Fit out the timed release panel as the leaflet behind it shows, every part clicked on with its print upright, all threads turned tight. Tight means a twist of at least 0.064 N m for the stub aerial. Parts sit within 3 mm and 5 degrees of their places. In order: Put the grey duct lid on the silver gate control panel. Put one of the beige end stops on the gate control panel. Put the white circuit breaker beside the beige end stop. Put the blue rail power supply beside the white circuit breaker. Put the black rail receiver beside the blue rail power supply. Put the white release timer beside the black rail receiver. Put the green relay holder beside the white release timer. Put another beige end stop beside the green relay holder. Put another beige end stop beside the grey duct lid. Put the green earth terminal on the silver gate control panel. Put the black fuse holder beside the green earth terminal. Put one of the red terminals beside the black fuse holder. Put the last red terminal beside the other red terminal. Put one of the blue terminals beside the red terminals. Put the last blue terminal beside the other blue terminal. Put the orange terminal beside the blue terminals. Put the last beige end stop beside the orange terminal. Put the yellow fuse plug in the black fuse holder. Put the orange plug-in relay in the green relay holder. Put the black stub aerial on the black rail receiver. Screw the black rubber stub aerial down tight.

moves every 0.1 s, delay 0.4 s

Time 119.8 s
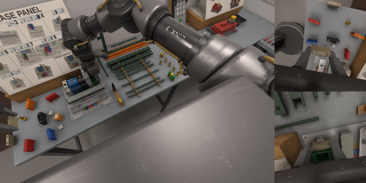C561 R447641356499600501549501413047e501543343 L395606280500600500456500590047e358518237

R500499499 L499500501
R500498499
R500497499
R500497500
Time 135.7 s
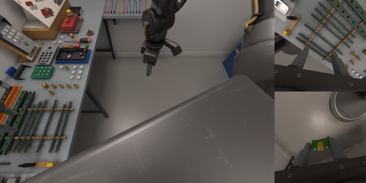C561 R521605341500600500468500405049e575513357 L396606280500600499456501590057e359517237

B515500500
L499501502 B513500500
B506500501
B501500505
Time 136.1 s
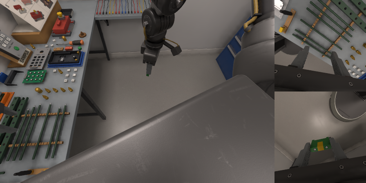C561 R521605341500600500468500405049e575513357 L396606280500600499456500590057e359517237

B500500510
B499500517
B500500522
R498501502 L498501501 B500500527
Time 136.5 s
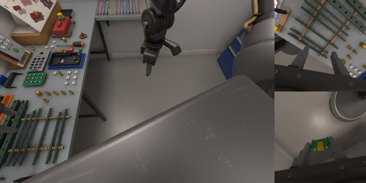C561 R521606341500600499468499405049e576513355 L396607280500600499456501590057e360517235

B500500532
B500500538
R500499498 B500500543
B500500547
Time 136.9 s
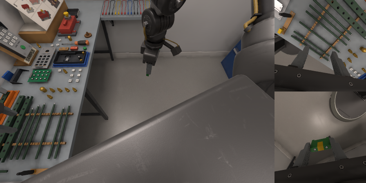C561 R521605341500600500468500405049e575513357 L396606280500600500456500590057e359517237

L499501500 B500500552
B500500557
B500500560
R500499499 B500500565
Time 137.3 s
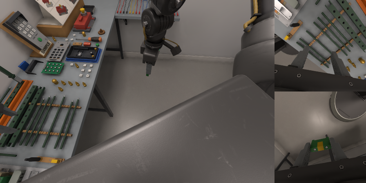C561 R521605341500600500468500405049e575513357 L395606280500600500456500590057e359517236

B500500569
B500500572
R499500500 L500500499 B500500575
B500500577
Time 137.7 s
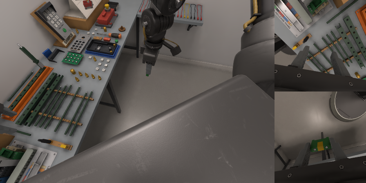C561 R521606341500600500468500405049e575513357 L395606280500600499456501590057e359517236

B500500580
B500500582
B500500584
B500500585
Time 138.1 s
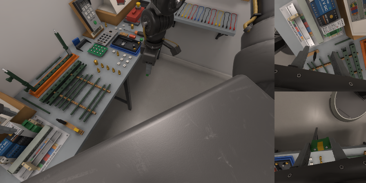C561 R520605341500600500468500405049e575513357 L395606279500600499456501590057e359517236

B500500587
B500500587
B500500586
B500500586
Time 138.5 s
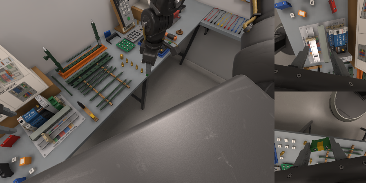C561 R520605341500600500468500405049e574513357 L395606279500600499456500590057e359517236

B500500586
B500500585
B500500584
B500500582
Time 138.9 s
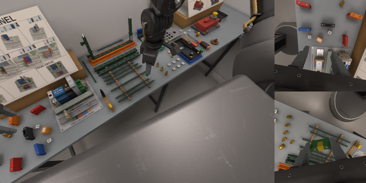C561 R520605341500600500468500405049e575513357 L395606279500600500456500590057e359517236

B500500581
B500500578
B500500574
B500500571
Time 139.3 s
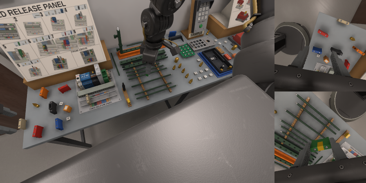C561 R520605341500600500468500405049e575513357 L395606279500600500456500590057e359517236

B500500568
B500500564
B500500560
B500500555
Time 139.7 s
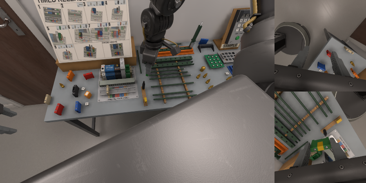C561 R520605341500600500468500405049e575513357 L395606279500600500456500590057e359517236

B500500551
L501499501 B500500547
R501500500 B500500542
B500500536
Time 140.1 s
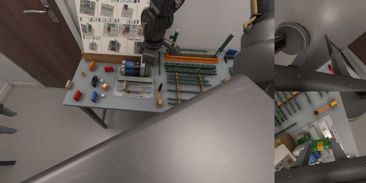C561 R520605341500600500468500405049e575513357 L395606279500600500456500590057e359517236

B500500532
R501499500 B500500526
B500500520
R501500500 B500500514
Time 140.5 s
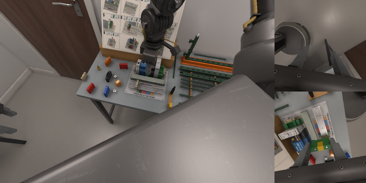C561 R520605341500600500468500405049e575513357 L396606280500600500456500590057e359517236

L501500501 B500500509
R501500500
hold
hold
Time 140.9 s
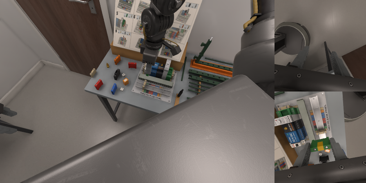C561 R521605341500600500468500405049e575513357 L396606280500600500456500590057e359517236

B500500498
B500500494
B500500491
hold
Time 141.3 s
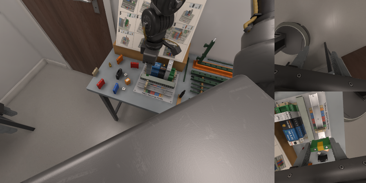C561 R521605341500600500468500405049e575513357 L396606280500600500456500590057e359517236

hold
hold
R499501499
R500507499
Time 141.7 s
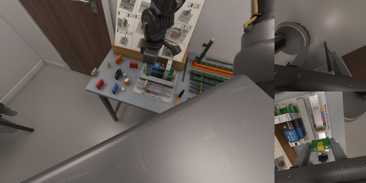C561 R521605341500600500468500405049e575513357 L396606280500600500456500590057e359517236

R502515499
R502526499
R501535499
R501541499
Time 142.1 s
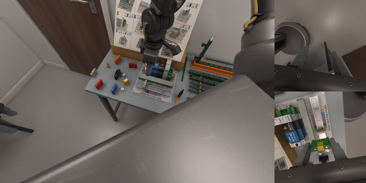C561 R521605341500600500468500405049e575513357 L396606280500600500456500590057e359517236

R501543499
R501538500e494529507
R501532500e495523505
R500523500e496517503
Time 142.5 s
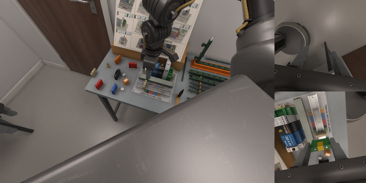C561 R521615341500600500468500405049e572521360 L396606280500600500456500590057e359517236

R500515499
R500507500
hold
hold
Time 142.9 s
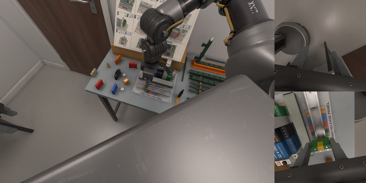C561 R521632341500600500468500405049e570533363 L396606280500600500456500590057e359517236

hold
R499502500
R498504500
R498506500
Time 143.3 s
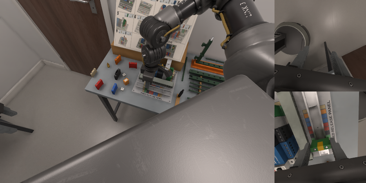C561 R522636341500600500468500405049e569536364 L396606280500600500456500590057e359517236

R498506500
R499507500
R500507500
R501507500
